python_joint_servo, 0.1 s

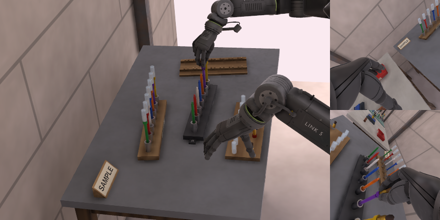R joints 52 59 -50 93 97 -59 -46, 551 -258 953, 15 6 -99, 43 89 12, 3, tips 11 33 105, 20 48 105, 5 49 106, -9 36 47, -19 35 43. L joints -66 73 94 125 88 -81 18, 362 437 1117, 0 0 -100, -100 0 0, 81, tips 13 10 103, 18 -89 104, 3 -90 105, -11 -90 102, -24 -88 86. Torso joints 726. Base. Camera 217 1435 1929, 23 -80 -56, -97 -22 -9
right.servo_j([0.902, 1.033, -0.871, 1.617, 1.687, -1.031, -0.798])
right.gripper.move(0.003)
right.move_thumb(0.011, 0.033, 0.105)
right.move_index(0.020, 0.048, 0.105)
right.move_middle(0.005, 0.049, 0.106)
right.move_ring(-0.009, 0.036, 0.047)
right.move_little(-0.019, 0.035, 0.043)
left.servo_j([-1.153, 1.269, 1.634, 2.187, 1.537, -1.406, 0.320])
left.gripper.move(0.081)
left.move_thumb(0.013, 0.010, 0.103)
left.move_index(0.018, -0.089, 0.104)
left.move_middle(0.003, -0.090, 0.105)
left.move_ring(-0.011, -0.090, 0.102)
left.move_little(-0.024, -0.088, 0.086)
torso.move(0.726)
base.move(0.000, 0.000, 0.000)

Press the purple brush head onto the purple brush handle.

right.servo_j([0.884, 1.030, -0.874, 1.601, 1.690, -1.020, -0.821])
right.gripper.move(0.000)
right.move_thumb(0.015, 0.054, 0.096)
right.move_index(0.018, 0.037, 0.101)
right.move_middle(0.004, 0.037, 0.100)
right.move_ring(-0.008, 0.035, 0.047)
right.move_little(-0.018, 0.035, 0.043)
left.servo_j([-1.153, 1.274, 1.634, 2.185, 1.537, -1.408, 0.323])
